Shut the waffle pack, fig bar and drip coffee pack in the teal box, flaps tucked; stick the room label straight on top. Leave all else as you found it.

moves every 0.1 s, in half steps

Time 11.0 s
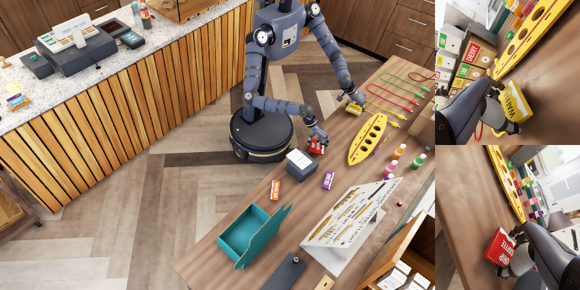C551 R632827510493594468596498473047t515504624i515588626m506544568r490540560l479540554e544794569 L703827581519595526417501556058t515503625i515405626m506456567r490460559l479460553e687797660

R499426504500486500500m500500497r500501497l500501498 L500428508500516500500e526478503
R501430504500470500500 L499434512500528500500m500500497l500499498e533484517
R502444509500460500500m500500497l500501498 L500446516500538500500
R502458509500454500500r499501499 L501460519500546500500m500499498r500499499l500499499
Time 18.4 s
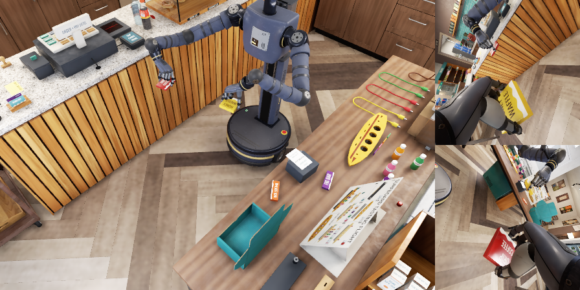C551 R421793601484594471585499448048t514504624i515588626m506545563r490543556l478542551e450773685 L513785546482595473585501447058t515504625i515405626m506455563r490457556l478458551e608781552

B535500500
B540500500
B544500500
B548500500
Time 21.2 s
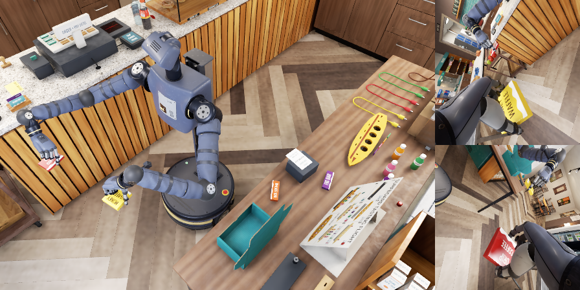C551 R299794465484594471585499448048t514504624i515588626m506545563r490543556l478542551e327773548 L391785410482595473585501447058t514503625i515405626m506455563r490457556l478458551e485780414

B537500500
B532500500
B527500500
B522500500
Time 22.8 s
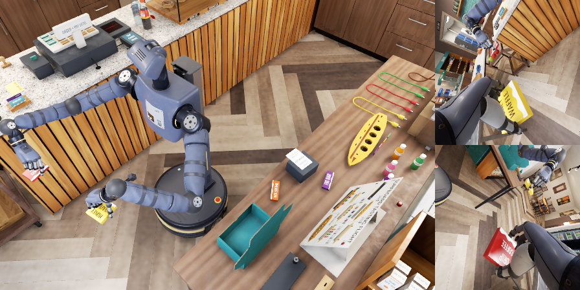C551 R286793451484594471585499448048t514504624i515588626m506545563r490543556l478542551e314773533 L378785395482595473585501447059t515504625i515405626m506455563r490457556l478458551e472781399

B500500506
B500500514
B500500523
R503498497 B500500530
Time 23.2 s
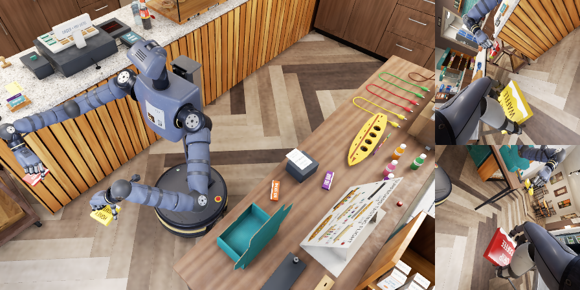C551 R289793443485594470588498452048t514504624i515588626m506545563r490543556l478542551e314773528 L385785392483595472587501451058t515504625i515405626m506455563r490457556l478458551e476780400

L502500499 B500500537
L502500499 B500500543
B500500549
B500500555
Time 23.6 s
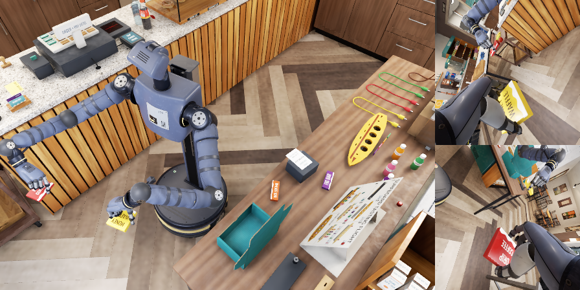C551 R302793422490594469594499465048t514504624i515588626m506545563r490543556l478542551e314773511 L404785385487595470593501464058t515504625i515405626m506455563r490457556l478458551e492781406

R502500499 L504498501 B500500561
B500500566
B500500571
R502498501 B500500574
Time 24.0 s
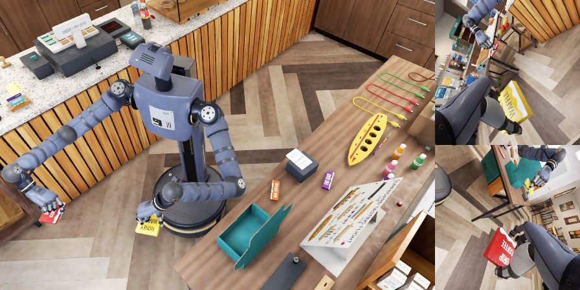C551 R323794398495594467598499482048t514504624i515588626m506545563r490543556l478542551e320773486 L430785380493595469598501481058t515504625i515405626m506455563r490457556l478458551e515780418

B500500577
B500500579
L502500501 B500500582
B500500583
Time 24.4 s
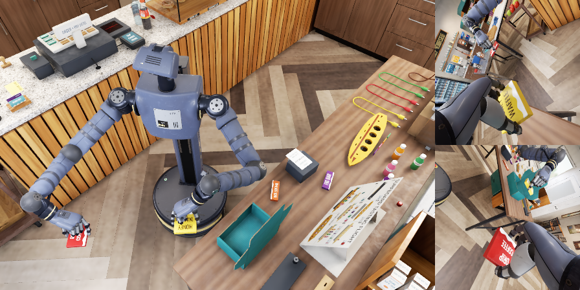C551 R362793370504594467600499509048t514504624i515588626m506545563r490543556l478542551e333773457 L470785381501595468600501508058t515504625i515405626m506455563r490457556l478458551e539781438

R502498501 B500500583
B500500582
B500500581
B500500579
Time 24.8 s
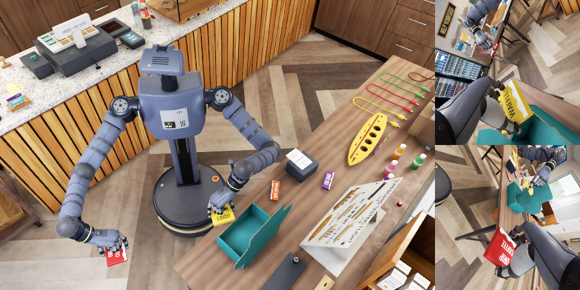C551 R403793355512594470594499534048t514504624i515588626m506545563r490543556l478542551e354773431 L505785392509595469594501533058t515504625i515405626m506455563r490457556l478458551e558781464

B500500577
B500500574
B500500569
R498500501 B500500564
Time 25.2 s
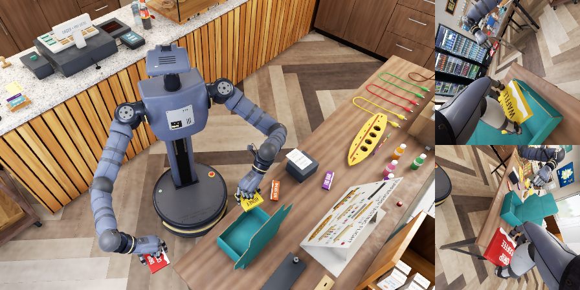C551 R442793350519594473584499554048t514504624i515588626m506545563r490543556l478542551e377773413 L533785409516595472585501553058t515504625i515405626m506455563r490457556l478458551e569781492

L498498499 B500500560
B500500554
L498498499 B500500548
B500500541
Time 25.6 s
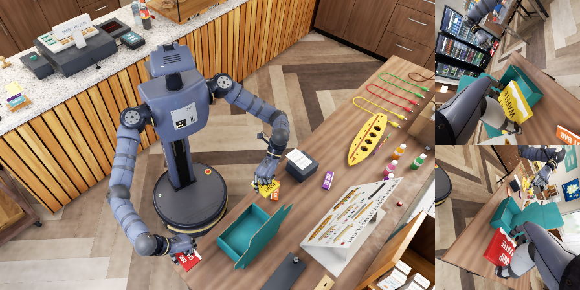C551 R470793352523594476575499566048t514504624i515588626m506545563r490543556l478542551e397773403 L550785424520595475575501566058t515504625i515405626m506455563r490457556l478458551e573780513

B500500535
R496498499 L498500499 B500500527
L496500499 B500500520
B500500512
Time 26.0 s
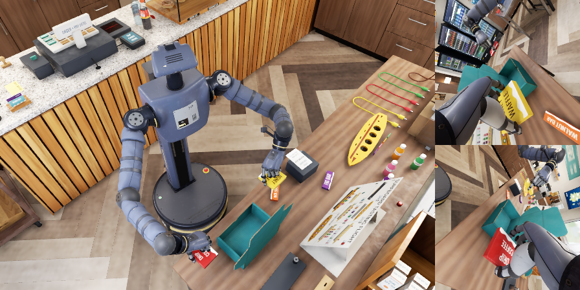C551 R483793354524594478569499572048t514504624i515588626m506545563r490543556l478542551e408773400 L557785433522595476570501571058t515504625i515405626m506455563r490457556l478458551e573781524

R496500501 Lt499490501i501511502
hold
R498500499 L498498499
hold
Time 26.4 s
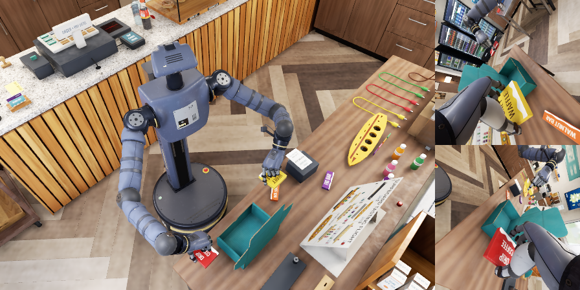C551 R483793354525594478569499572048t514504624i515588626m506545563r490543556l478542551e408773400 L557785433522595477570501572058t514504625i516405626m506455563r490457556l478458551e573781525

hold
hold
L489508480
L476518458t501490502
L467526439
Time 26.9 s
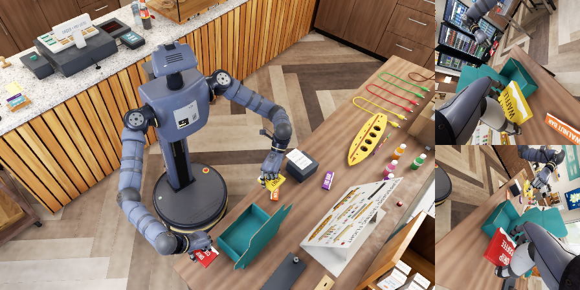C551 R483793354525594478569499572048t514504624i515588626m506545563r490543556l478542551e408773400 L555787428522595477570501572059t514504625i516405626m506455563r490457556l478458551e572781521

L462530427
L455536417
L451540409498502499500
L451540407
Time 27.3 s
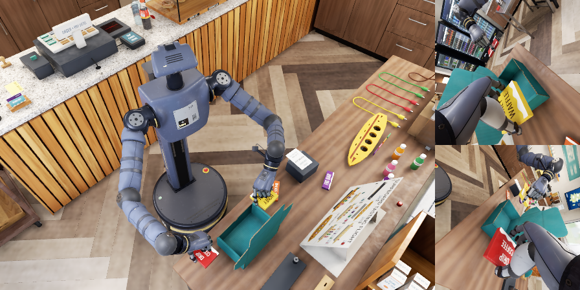C551 R483793354525594478569499572048t514504624i515588626m506545563r490543556l478542551e408773400 L547793413522595477570501571059t514504625i516405626m506455563r490457556l478458551e564783506

L452538410
L456534419
L462530429
L469524441t501489501i499510501
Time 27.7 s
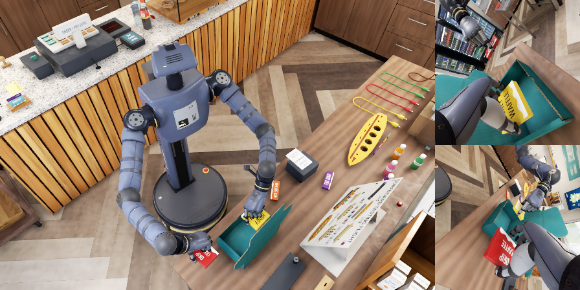C551 R483793354525594478569499572048t514504624i515588626m506545563r490543556l478542551e408773400 L536802392522595477571501571059t514504625i516405626m506455563r490457556l478458551e554782492

L474520451
L480516461500502500500
L485512471
L492506485
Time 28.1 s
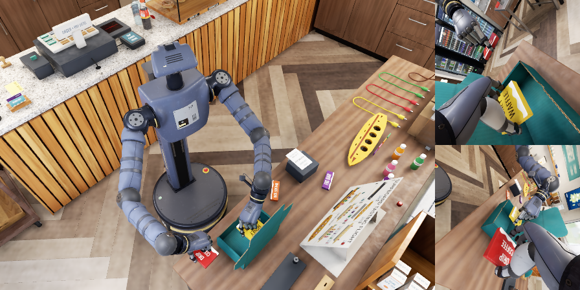C551 R483793354525594478569499572048t514504624i515588626m506545563r490543556l478542551e408773400 L531806384522595477571501570058t515503625i515405626m506455563r490457556l478458551e547780485

hold
hold
hold
hold
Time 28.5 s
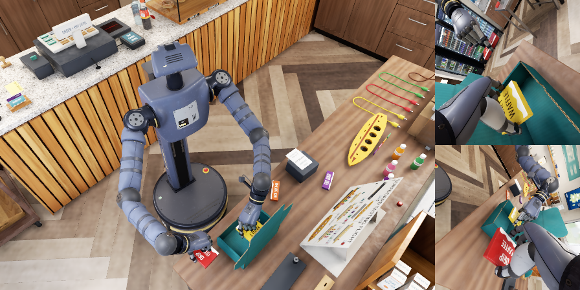C551 R483793354525594478569499572048t514504624i515588626m506545563r490543556l478542551e408773400 L531807383522595476571501570058t515504625i515405626m506455563r490457556l478458551e547780485

hold
L500520500
L500542500
L501560502
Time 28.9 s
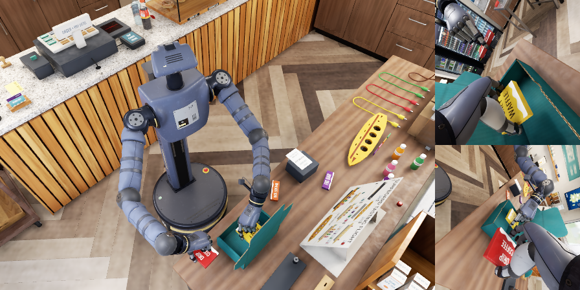C551 R483793354525594478569499572048t514504624i515588626m506545563r490543556l478542551e408773400 L531811383522595477571501570058t515504625i515405626m506455563r490457556l478458551e546782485

L502566501
L500566500
L499558502
L499548502
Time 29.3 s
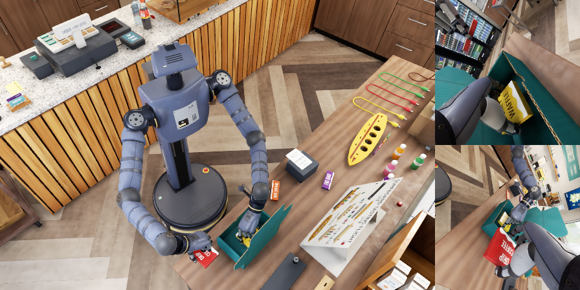C551 R483793354525594478569499572048t514504624i515588626m506545563r490543556l478542551e408773400 L531827383522595477571501570058t515504625i515405626m506455563r490457556l478458551e544788487

L499542502
L500530500
L500522500
L498510499t499489501i501510501
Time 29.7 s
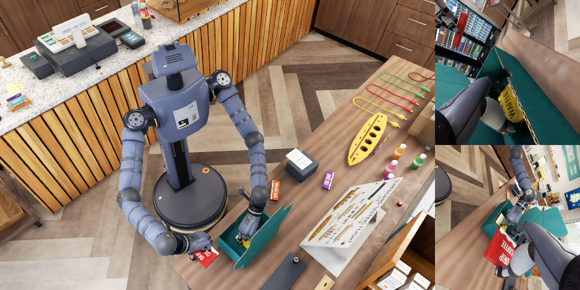C551 R483793354525594478569499572048t514504624i515588626m506545563r490543556l478542551e408773400 L531833383522595477571501570058t515504625i515405626m506455563r490457556l478458551e542790488

hold
hold
hold
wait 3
L501498502
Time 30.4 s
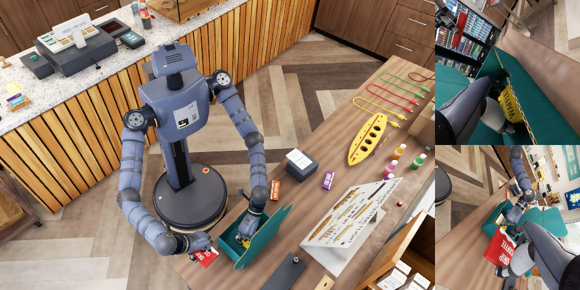C551 R483793354525594478569499572048t514504624i515588626m506545563r490543556l478542551e408773400 L531833383522595476571501570058t514503624i515405626m506455563r490457556l478458551e542791488

hold
hold
hold
R505502504 Lt500495501i500505501
R512502508 L500498500t501500500i500501500
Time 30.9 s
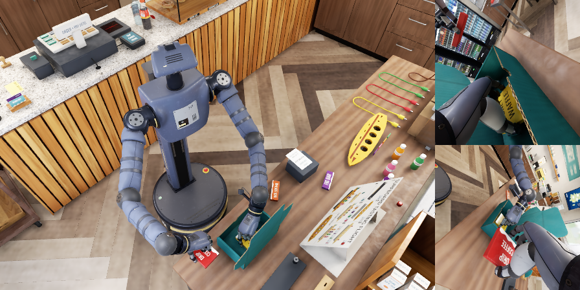C551 R483794354525594478569499572048t514504624i515588626m506545563r490543556l478542551e409773400 L531833383522595476571501570058t514504624i515405626m506455563r490457556l478458551e542791488

R518504511 L500494500t500502500i500499500
R521504514 L500488500t500502500i500497500
R523506515 L500468500t499503500i500496500
R523506515 L499446502t500504499i500495499m500501503r500501502l500501501
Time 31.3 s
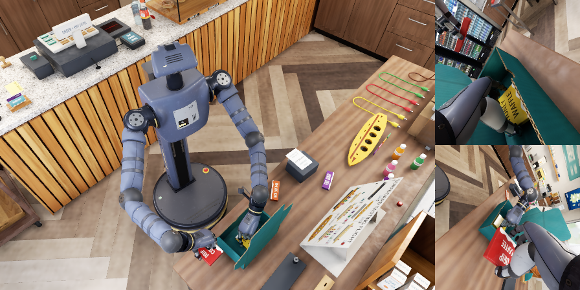C551 R488795357525594478569499572048t514504624i515588626m506545563r490543556l478542551e411774400 L531830383522595476571501570064t514507624i515401626m506455563r490457556l478458551e543790488

R526506518 L497422503i500496499m500501507r501504503l501502505
R528508518 L500406508500498500500m500502507r500501505l500501503
R532510519 L517406530500486500500i500497499m500500507r500501503l501501506
R533508522 L536418556500474500500m500500505r500499505l501501504
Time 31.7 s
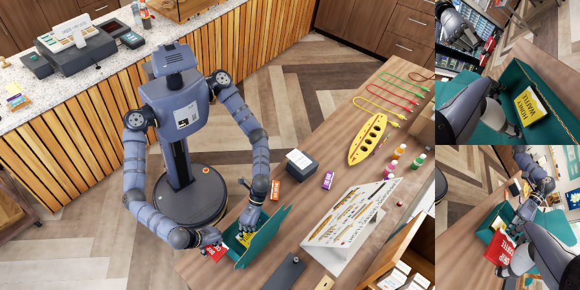C551 R493796360525594478569499572048t514504624i515588626m506545563r490543556l478542551e414776401 L531813384522595476570501572067t514510623i515398625m506457569r490459560l478460555e548785488

R537508525 L553442579500464500500
R539508523 L565466595502456501500m500500502r500499503l500500502e558510574
R539510523 L572476599502452501500r500500502l500500501
R539510523500502500500 L577480596500450500500
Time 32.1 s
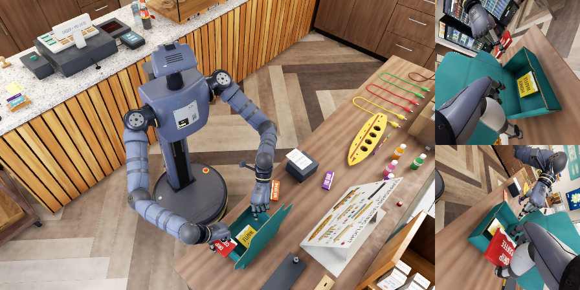C551 R502799366525594478569499572048t514504624i515588626m506545563r490543556l478542551e418777402 L546801405529594485542501591068t514510623i515398625m506457574r490459564l478461559e560787504

R539510523 L583486590502448501500r500501501
R537510523 L593492584502448499500r500501501
R537510523 L598496579502448499500
R533510522 L599498575502448501500
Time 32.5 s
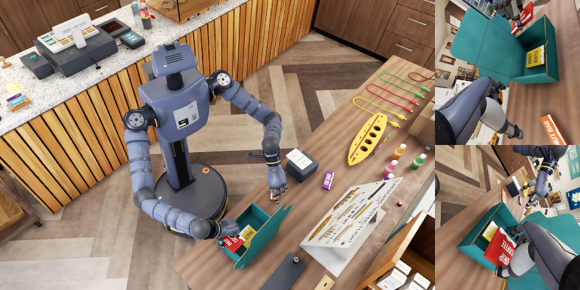C551 R510801370524595478570499572048t514504624i515588626m506545563r490543556l478542551e424779403 L563799422533594496509501600068t514510623i515398625m506457574r490460566l479461559e568788519

R534508520 L604500566502448501500
R532508519 L611502558501448498500
R530508519 L613506550501446498500
R527508516 L616512547502446499500
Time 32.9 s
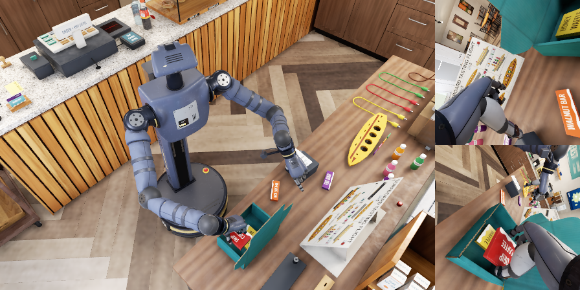C551 R518803375524595478570499572048t514504624i515588626m506545563r490543556l478542551e428780405 L590799438531594510464501593068t514510623i515398625m506457574r490460566l479461559e571786528

R527506516 L616516545502448499500
R525506515 L615522542501450498500
R523506515 L611532541501450498500
R521506514 L605540540501452498500
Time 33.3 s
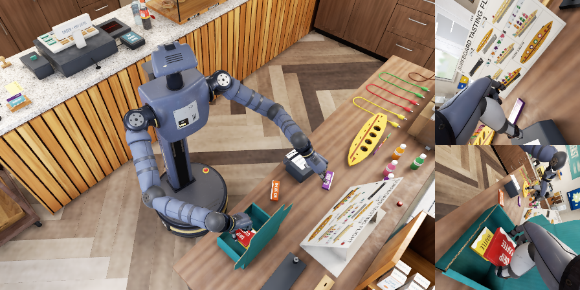C551 R523804378524595478570499572048t514504624i515588626m506545563r490543556l478542551e432780406 L612803447526594521435501576068t514510623i515398625m506457574r490460566l479461559e572785530

R520504512 L594542535501458498500
R520504512 L583540531501464498500
R518504509 L566538525501470498500
R514504508 L547540517501478498500
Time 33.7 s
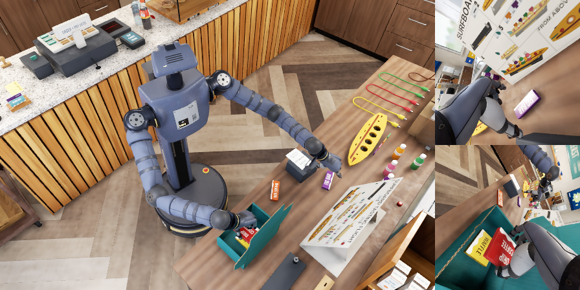C551 R528806381524595478570499572048t514504624i515588626m506545563r490543556l478542551e435780407 L633813456517594529413500550068t514510623i515398625m506457574r490460566l479461559e572784526

R512502510 L527540508501488498500
R510502507500502500500 L512536503e498504499
R510502507 L502520501
R509502507
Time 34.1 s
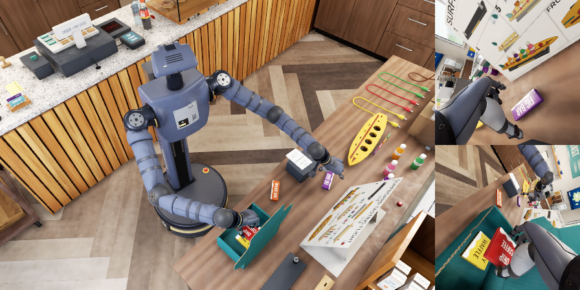C551 R531806382524595478570499571048t514504624i515588626m506545563r490543556l478542551e437780408 L637820458516594530411501545068t514510623i515398625m506457574r490460566l479461559e571785525

L498500499498500499500
hold
hold
hold
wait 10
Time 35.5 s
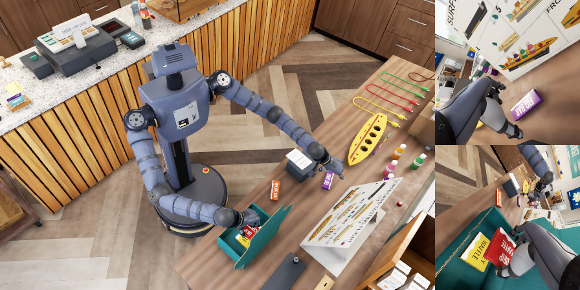C551 R531807383524595478570499571048t514504624i515588626m506545563r490543556l478542551e438780408 L637820457516594529411501545068t514510623i515398625m506457574r490460566l479461559e571785526

hold
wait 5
R500524500
R500548500
R500564500
